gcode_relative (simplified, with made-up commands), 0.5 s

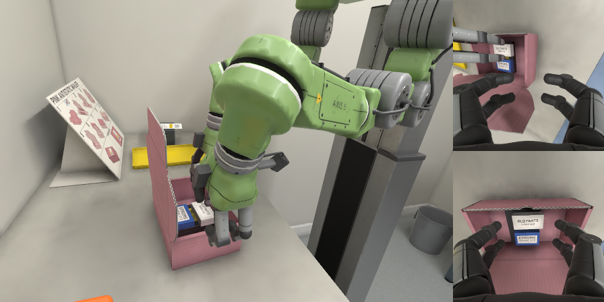R 495 140 103, 14 2 -99, -17 99 0, 88, tips 18 -52 146, 18 52 147, -18 52 147, -18 -52 147. L 516 300 151, 6 -43 -90, -14 89 -43, 43, tips 19 30 130, 18 -29 130, -18 -29 131, -18 29 131. Base. Camera 598 630 410, -26 -89 -39, -97 25 7

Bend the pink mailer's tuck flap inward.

T1 G91 G1 X0.3 Y0.0 Z1.1 A0.0 B0.0 C0.0 S87.9
T2 G91 G1 X0.0 Y0.0 Z0.0 A0.0 B0.0 C0.0 S42.6
